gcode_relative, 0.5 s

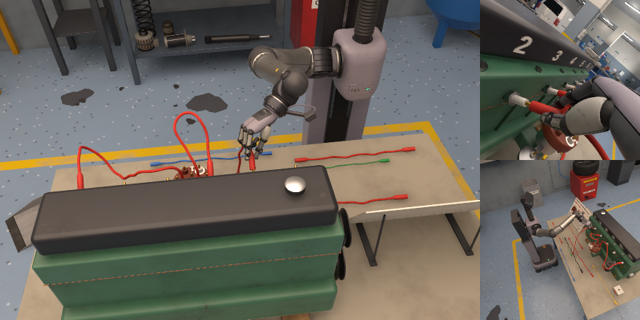R 591 -441 340, 33 -22 -92, 38 -86 34, 0, tips 19 33 105, 15 55 108, 5 29 64, -8 31 86. Base. Camera 1337 -509 1102, -69 3 -72, 9 100 -4

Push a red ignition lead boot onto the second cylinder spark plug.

G91 G1 X11.4 Y-0.7 Z-7.7 A0.0 B0.0 C0.0 S0.5
M100 (thumb) -4.1 -5.9 0.0
M100 (ring) -0.1 -4.6 -4.6
